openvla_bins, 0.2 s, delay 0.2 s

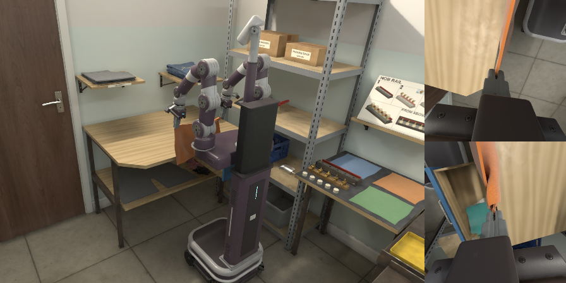R 65 -176 2030, -17 82 54, -60 -52 61, 2. L -215 -94 1824, -17 82 55, 60 53 -60, 3. Base. Camera 1744, 6 -90 -43

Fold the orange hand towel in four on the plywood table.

128 128 128 128 128 128 0 128 128 128 128 128 128 0 128 128 128
